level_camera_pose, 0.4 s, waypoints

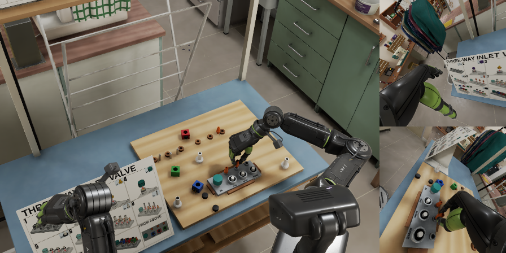R 219 1209 956, -4 100 -3, -97 -4 -26, 1, tips 15 35 124, 16 57 126, 6 45 64, -10 43 57, -22 42 52. L -259 916 521, 0 100 0, 91 0 -42, 96, tips 15 12 123, 21 -106 124, 4 -106 125, -13 -107 122, -28 -104 102. Base. Camera 1287, 3 73 68, 100 -3 0
R555802489496600497403496474001t500500500i500500500m500500500r500500500l500500500 L435729380500600500591500458096t500500500i500500500m500500500r500500500l500500500 B500500500

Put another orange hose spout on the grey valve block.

R555803489496600498404496474000t501505499i500495499m500499501r500499501l501499501
